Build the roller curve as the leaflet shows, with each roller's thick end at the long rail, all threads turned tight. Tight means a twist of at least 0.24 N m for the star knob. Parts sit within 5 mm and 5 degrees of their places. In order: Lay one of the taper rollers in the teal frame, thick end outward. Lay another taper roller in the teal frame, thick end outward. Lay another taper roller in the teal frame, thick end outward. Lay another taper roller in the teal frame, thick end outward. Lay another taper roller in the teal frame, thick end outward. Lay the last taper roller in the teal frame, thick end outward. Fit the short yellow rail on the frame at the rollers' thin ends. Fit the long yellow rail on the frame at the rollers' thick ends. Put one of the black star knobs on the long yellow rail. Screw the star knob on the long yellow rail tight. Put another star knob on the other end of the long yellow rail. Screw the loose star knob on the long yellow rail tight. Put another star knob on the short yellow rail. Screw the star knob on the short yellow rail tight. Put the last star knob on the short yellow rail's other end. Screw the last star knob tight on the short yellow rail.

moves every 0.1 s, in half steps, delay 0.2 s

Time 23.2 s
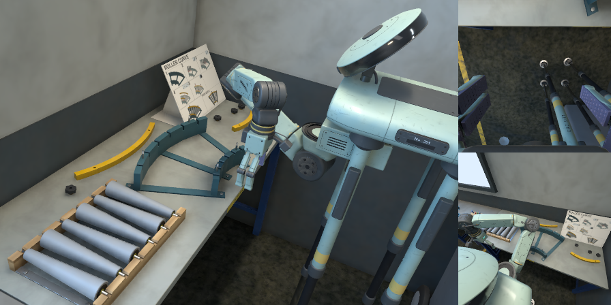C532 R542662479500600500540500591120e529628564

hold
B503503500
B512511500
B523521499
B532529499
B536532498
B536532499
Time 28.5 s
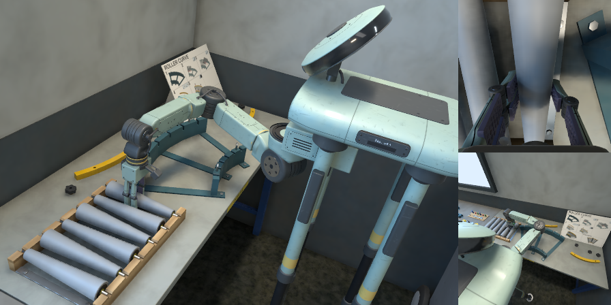C532 R457715506500600500540500592043e508658580

hold
R500480500
R500454500
R500416500
R503390503
R517382521500494500500
R533394545501484498500
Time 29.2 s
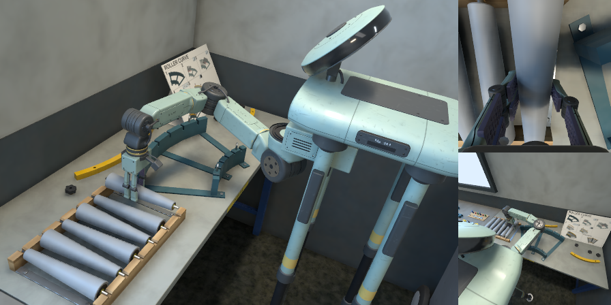C532 R458701506500600500540500592043e509651579

R555428576501474496500e569474549
R574466598499468496500e600480566
R584492613499464496500e622488574
R581510610500464494500e623494564
R565542587500472494500e596518550
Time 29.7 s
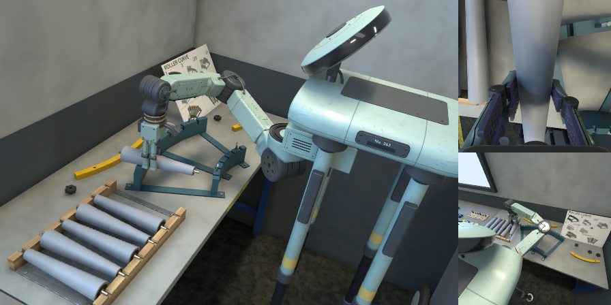C532 R472686525502600500518500598043e530644592

R548568564501480496500
R524568532501488498500
R509550511
R502526501
hold
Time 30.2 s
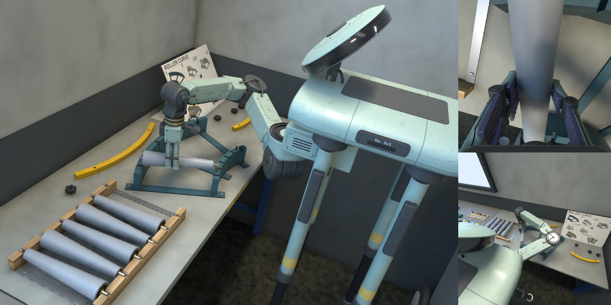C532 R483700539505600500502500600043e545651601

hold
hold
R500502500
R500506500
R501516498
R499522498
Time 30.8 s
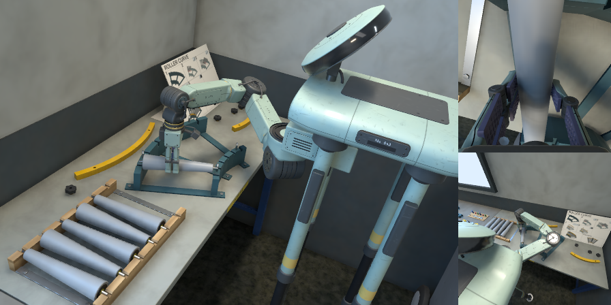C532 R483701539505600500502500600043e545652601

R498526499
R500524500
R502518501
R500512500
hold
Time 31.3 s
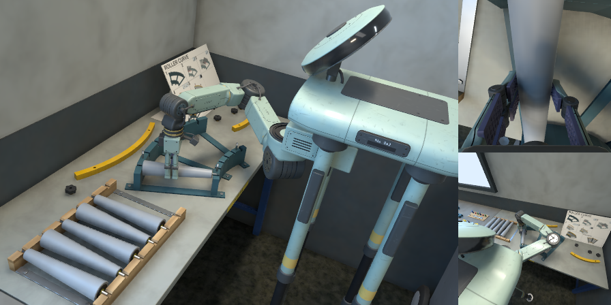C532 R483708539505600500502500600043e544655601

hold
hold
R500500500500500500510
R500500500500500500508
hold
hold
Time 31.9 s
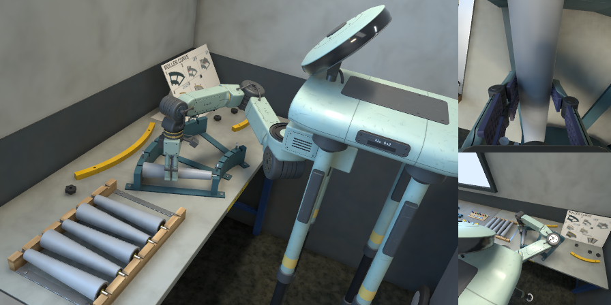C532 R483709539505600500502500600044e544656601

hold
hold
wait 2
R500480500
R500458500500500500505
R499430496
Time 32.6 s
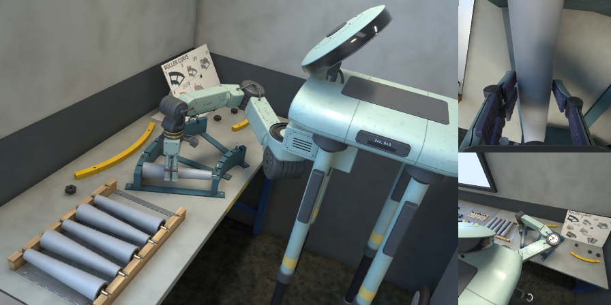C532 R482706539505600500502500600052e544655601

R496416486500502500500
R482426460500508500500
R468456431500516500500
R454482400501522502500e415454447
R446496383501526504500e406456434
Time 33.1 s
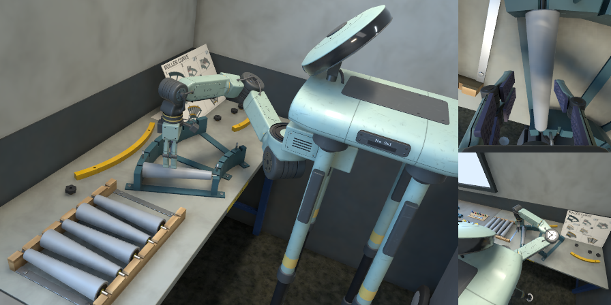C532 R478690529504600500510500600057e537645596

R444498374501528504500e401460422
R443500372499528504500e398474413
R442502373499526504500e396504412
R446506383499526504500e406514413
R458526407499520504500
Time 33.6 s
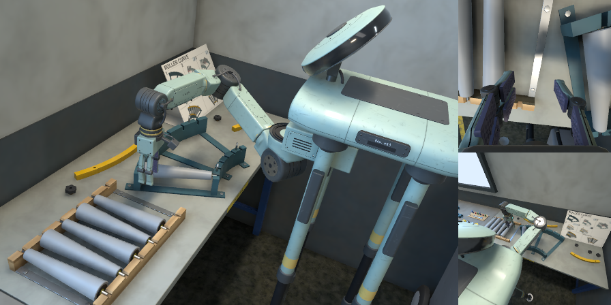C532 R464690497502600500532499595057e512638576

R473546440499514504500
R485552471
R494546490
R498528499
hold
